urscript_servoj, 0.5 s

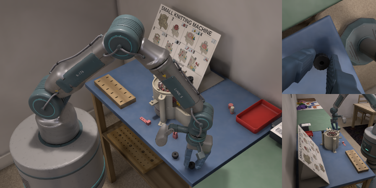R joints 50 43 104 -1 44 -95, 346 -390 23, -13 13 -98, -70 69 18, 24. Torso joints 145. Base. Camera -309 -1098 1160, 43 64 -63, 79 -61 -8
servoj([0.8812, 0.7512, 1.8103, -0.0257, 0.7604, -1.6500])
rq_move(186)
set_torso([0.145])
set_base([0.000, 0.000, 0.0000])

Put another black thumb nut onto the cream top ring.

servoj([0.7587, 0.6078, 1.9127, -0.1050, 0.7897, -1.8956])
rq_move(255)
set_base([0.000, 0.000, -0.0001])
